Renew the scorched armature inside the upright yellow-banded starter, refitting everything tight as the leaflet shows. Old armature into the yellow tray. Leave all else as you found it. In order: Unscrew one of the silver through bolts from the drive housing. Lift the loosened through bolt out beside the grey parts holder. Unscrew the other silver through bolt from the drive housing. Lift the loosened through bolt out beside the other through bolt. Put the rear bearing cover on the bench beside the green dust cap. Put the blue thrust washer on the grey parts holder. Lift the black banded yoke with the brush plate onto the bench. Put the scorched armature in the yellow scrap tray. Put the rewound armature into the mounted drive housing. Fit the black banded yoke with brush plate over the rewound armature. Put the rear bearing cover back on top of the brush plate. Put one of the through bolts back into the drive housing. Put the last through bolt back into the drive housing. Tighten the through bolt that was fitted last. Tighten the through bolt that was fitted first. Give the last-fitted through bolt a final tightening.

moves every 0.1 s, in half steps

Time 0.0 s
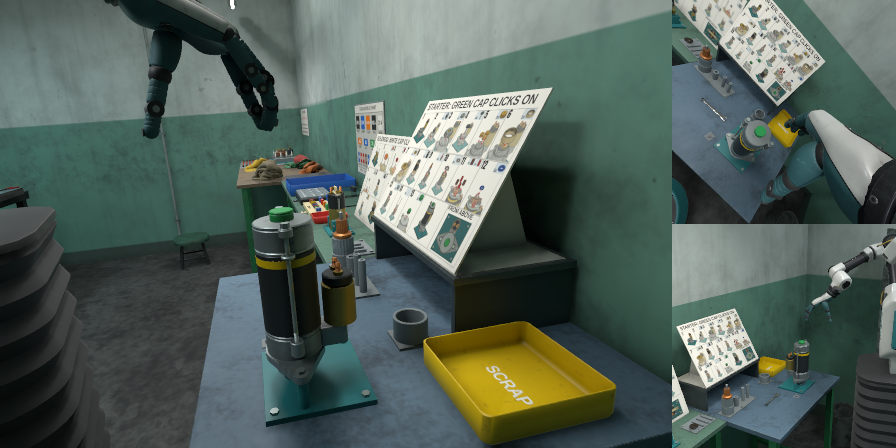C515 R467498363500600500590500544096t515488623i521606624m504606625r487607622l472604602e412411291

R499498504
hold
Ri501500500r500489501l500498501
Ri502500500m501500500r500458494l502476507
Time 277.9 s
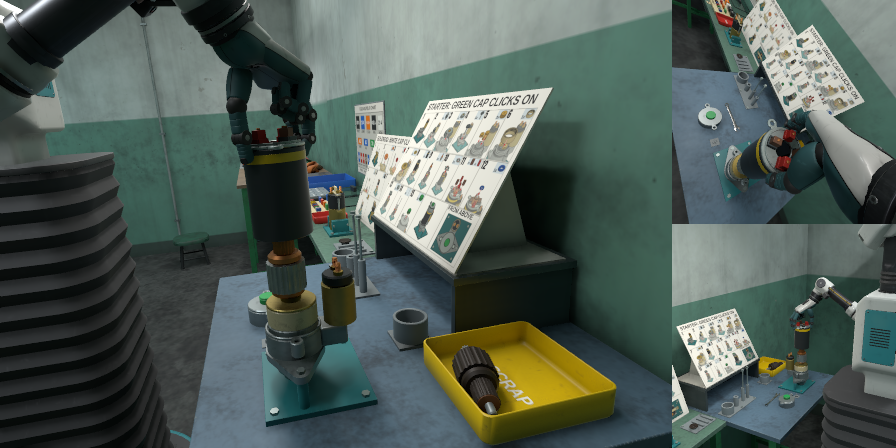C515 R480508376500600500563500578069t516508625i524592625m506592625r490543556l478542551e394491359

R497544503
R497542503
R497540503
R497536503
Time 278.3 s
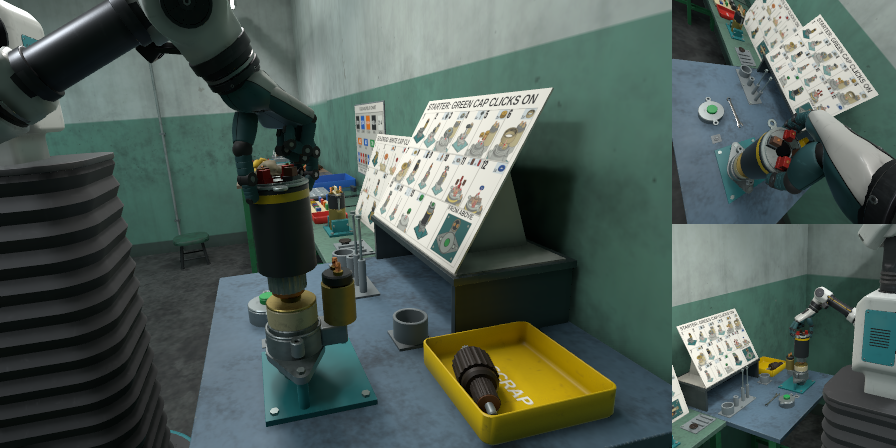C515 R481520376500600500563500578069t516508625i524592625m506592625r490543556l478542551e391495360

R497534503
R496532502
R497520503
R497504503
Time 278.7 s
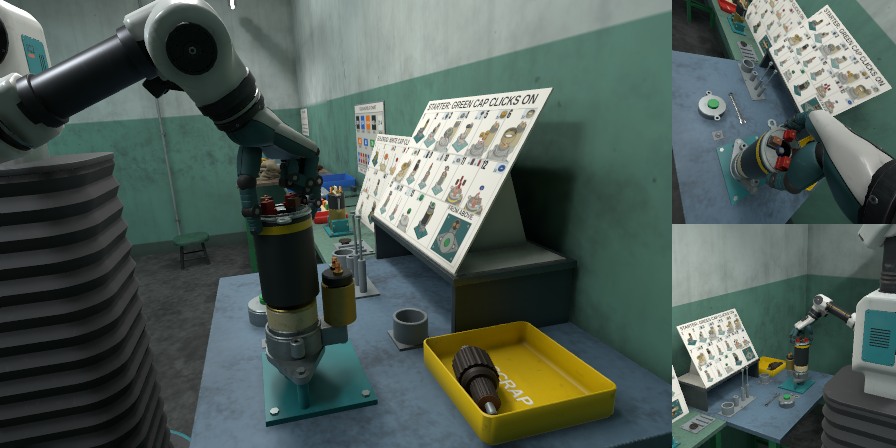C515 R481529376500600500563500578069t516508625i524592625m506592625r490543556l478542551e390498361

hold
Rt501542490i498476499
hold
hold
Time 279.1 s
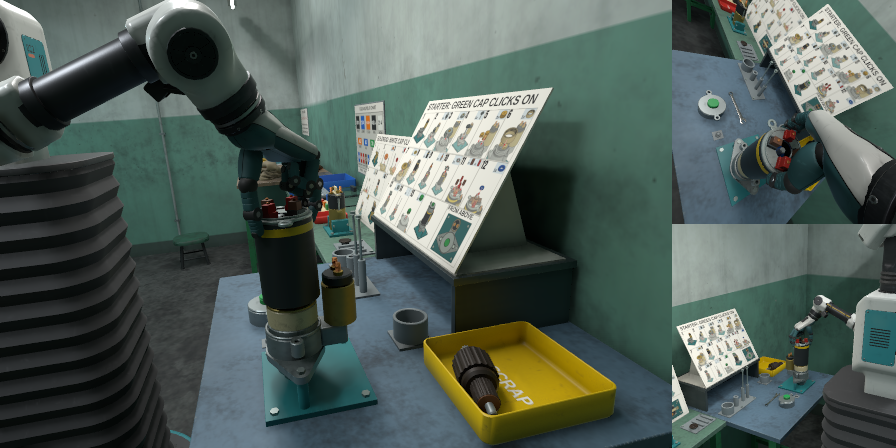C515 R481529376500600500563500578069t515508625i524592625m506592625r490543556l478542551e390498361

hold
hold
R496490502
R496492502
R496496502
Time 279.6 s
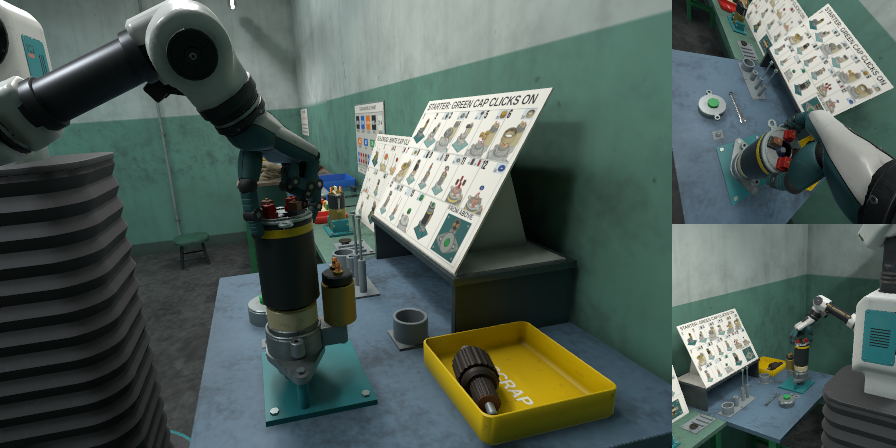C515 R481529376500600500563500578069t515508625i524592625m506592625r490543556l478542551e390498361

R497500503
R497502503
R497500503
R496500502
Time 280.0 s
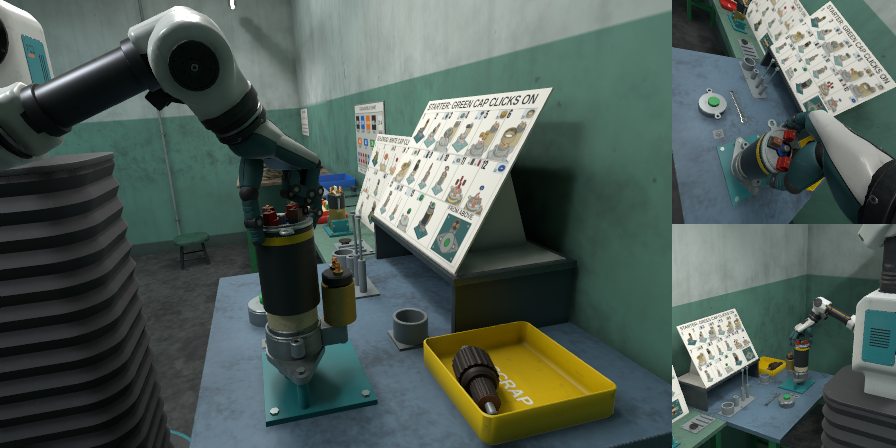C515 R481531376500600500563500578069t515508625i524592625m506592625r490543556l478542551e390499362

R496500502
R496500502
R497500503
R497500503
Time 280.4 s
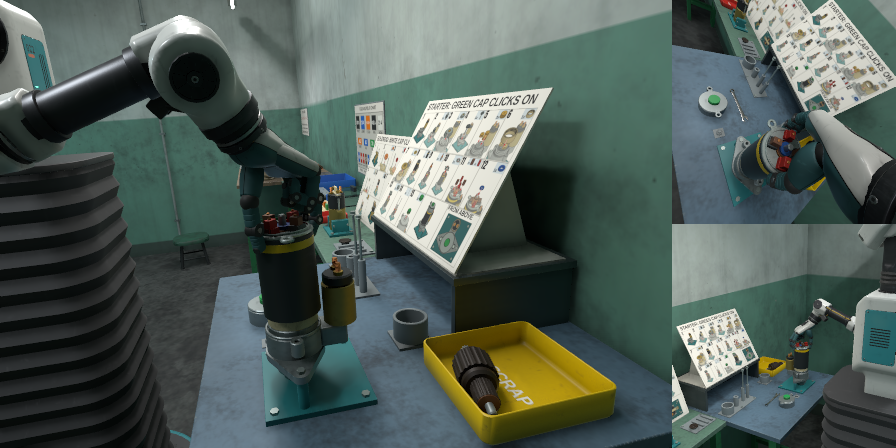C515 R481534376500600500563500578069t515508625i524592625m506592625r490543556l478542551e389500362

R497500503
R497500503
R496500502
R496500502
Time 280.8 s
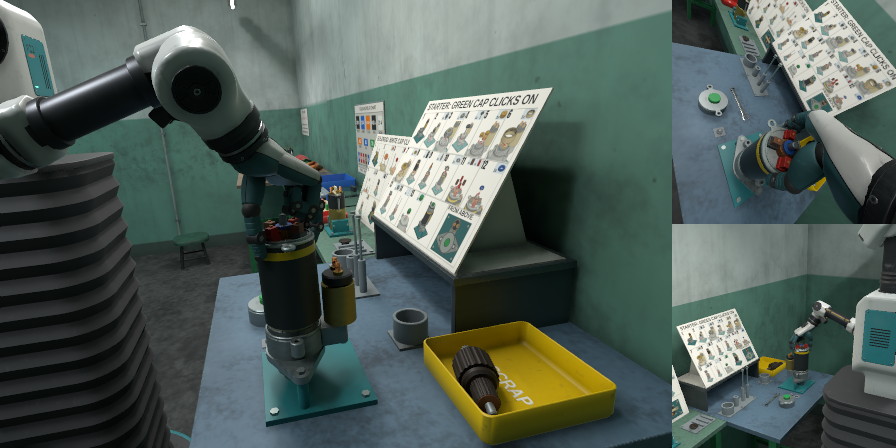C515 R481537376500600500563500578069t515508625i524592625m506592625r490543556l478542551e389501363

R496500502
R497498503
R497496503
R497494503
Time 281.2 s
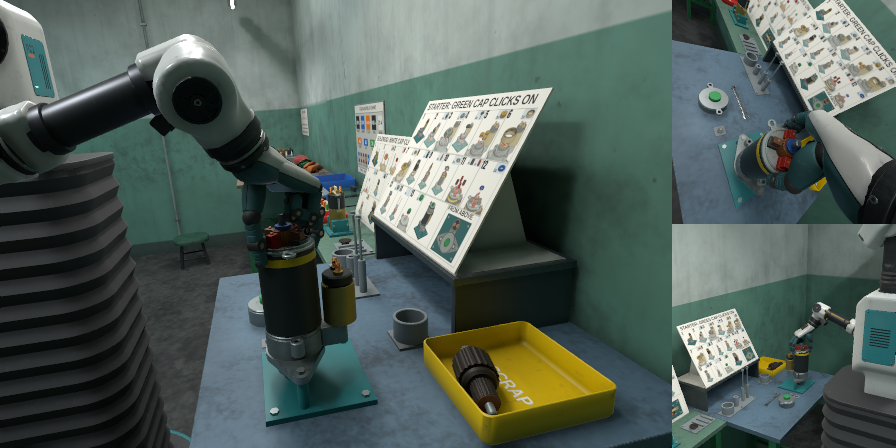C515 R481539376500600500563500578069t515508625i524592625m506592625r490543556l478542551e389502364

R496492502
R496494502t504541490
R496496502
hold
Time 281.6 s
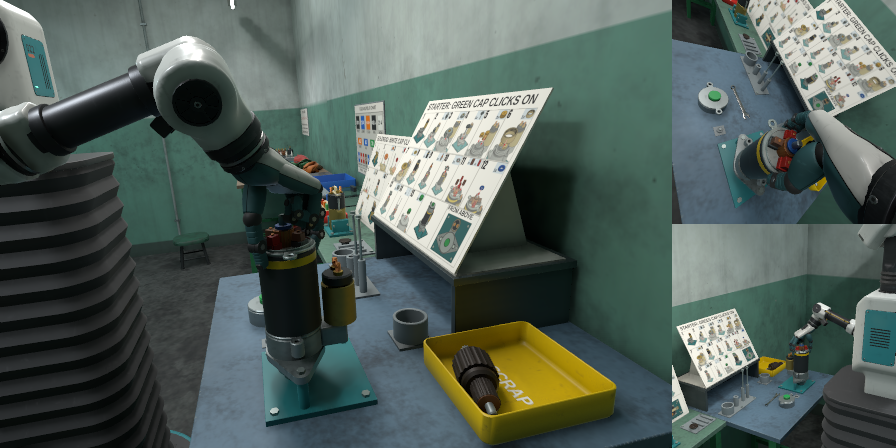C515 R481539376500600500563500578069t515508625i524592625m506592625r490543556l478542551e389502364

R496496502
R496490502
hold
hold
R497490503
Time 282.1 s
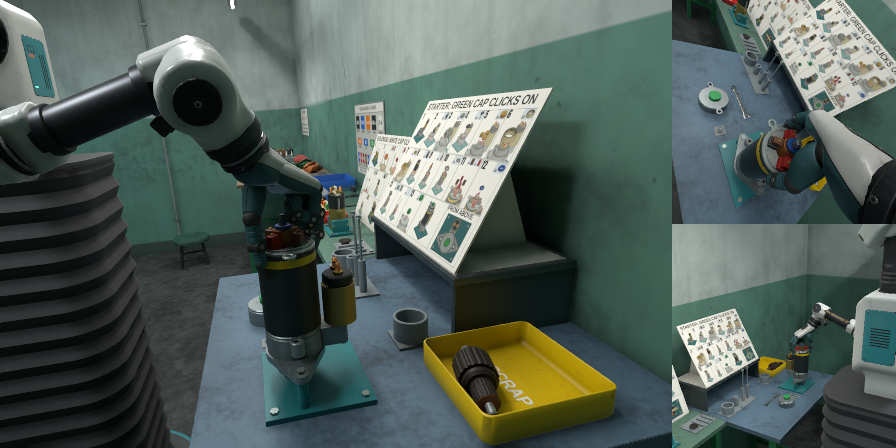C515 R481539376500600500563500578069t515508625i524592625m506592625r490543556l478542551e389502364

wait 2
R497496503t502524497i499487500m500488499
Rt500502500i500499500m500499500
Rt500498500i500502500m500502500
Rt500497500i500504500m500504500
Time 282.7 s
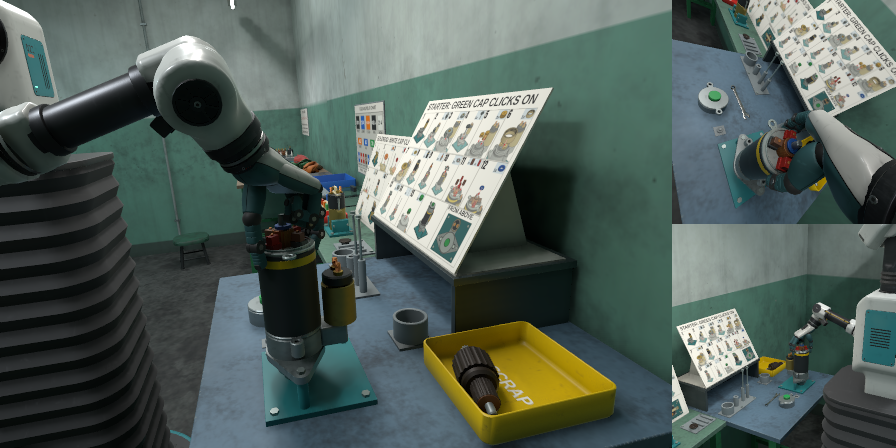C515 R481539376500600500563500578073t515506624i524594625m505593626r490543556l478542551e389502364

Rt500489499i500509500m500509500r500499502l500499501
Rt501479497i500511499m501513500l501498503
Rt500484498m501509500r500498506l501498505
Rt500494500i499502500m501503500r500499504l500500504
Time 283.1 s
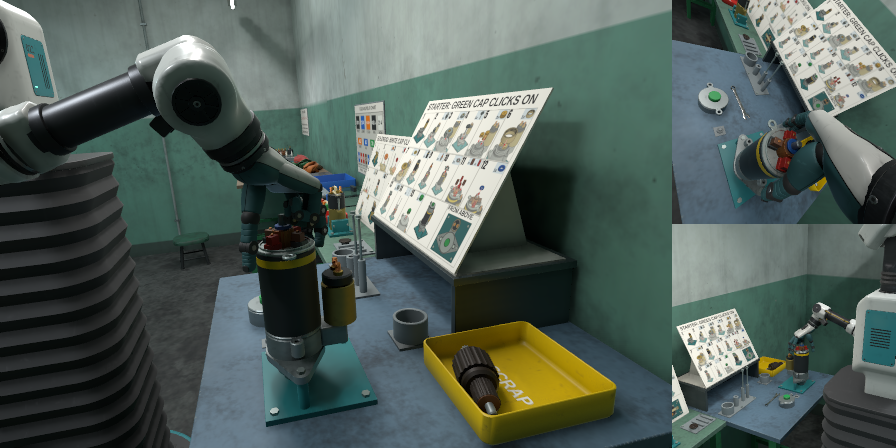C515 R481539376500600500563500578096t515487623i524606624m506606626r490541559l479540554e389502364

Ri499499501m500499500l500500503
Rt500503501r500500502
Rl500500502
Rr500500502
R496494502r500500502l500500502
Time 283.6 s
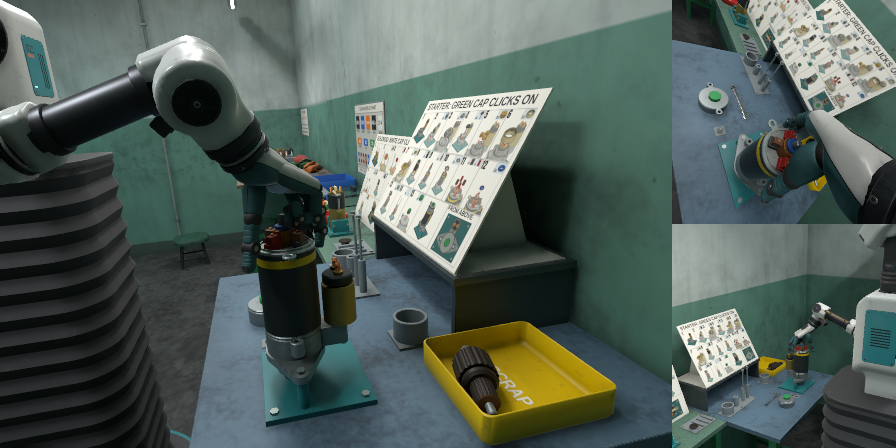C515 R481539376500600500563500578096t515489624i523604625m506605626r490541564l478540558e389502364

Rr500500502
R499484502
R499466502r500500501
R499446502l501499500
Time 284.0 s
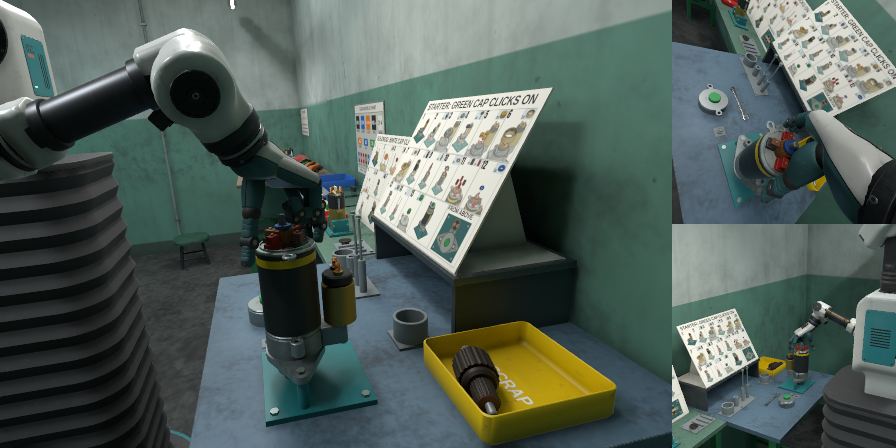C515 R481536376500600500563500578096t515489624i523604625m506605626r490541566l478540559e389501363

R499434502
R496432510
R489438525
R481454550
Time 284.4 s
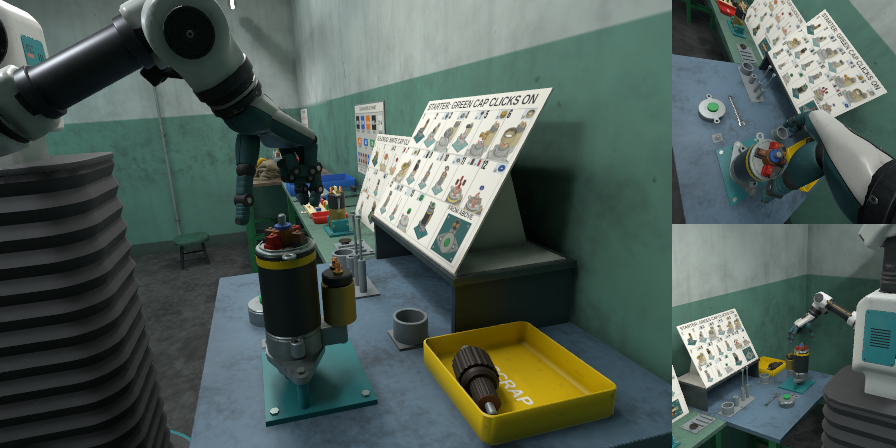C515 R480523378500600500563500578096t515489624i523604625m506605626r490540566l479539559e390497360

R473478577
R466504595500502500500
R465528599500506500500
R468548592502508501500
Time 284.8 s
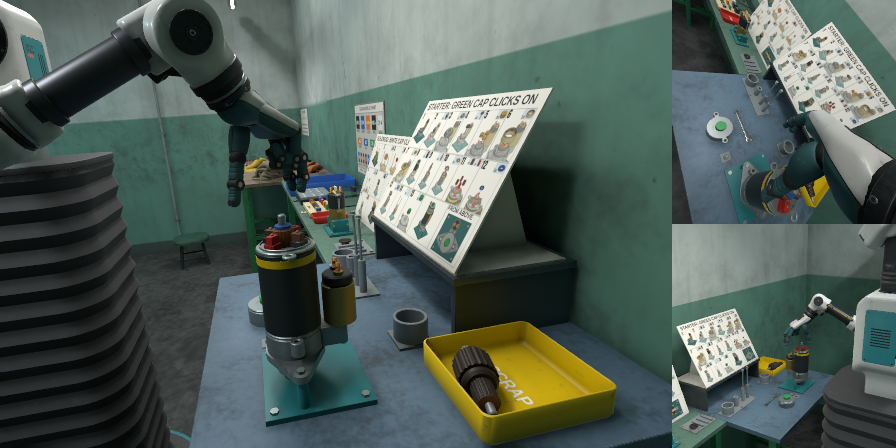C515 R474523396500600499564500576096t515489624i523604625m506605626r490540566l479539559e387504363

R472564579502512501500
R475576571500514500500
R477582567500516500500
R477582567500516500500
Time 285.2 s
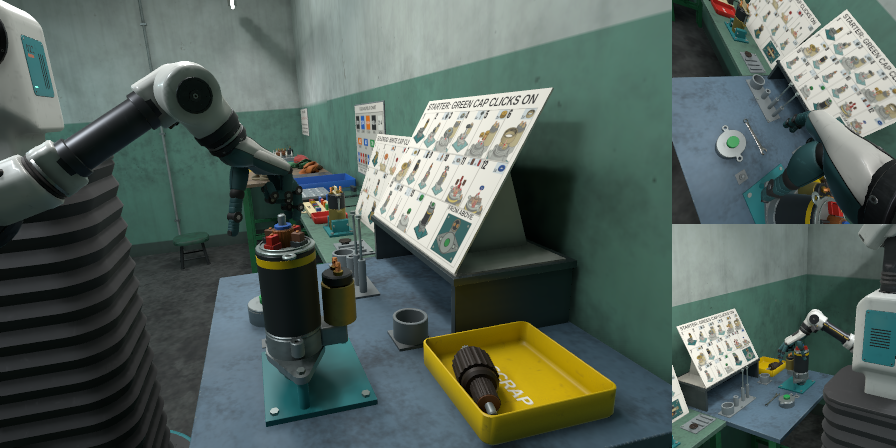C515 R469539411500600500572500570096t515489624i523604625m506605626r490540566l479539559e380520379

R476580564498516499500
R478584563498514499500
R480584554500512500500
R485578542500510500500
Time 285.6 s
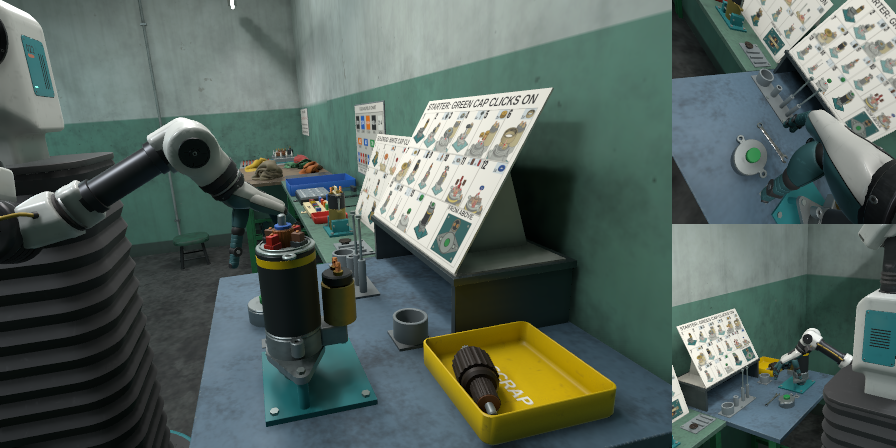C515 R464557424500600500579500562096t515489624i523604625m506605626r490540566l479539559e371532399

R492562522
R495542509
R499518502
hold
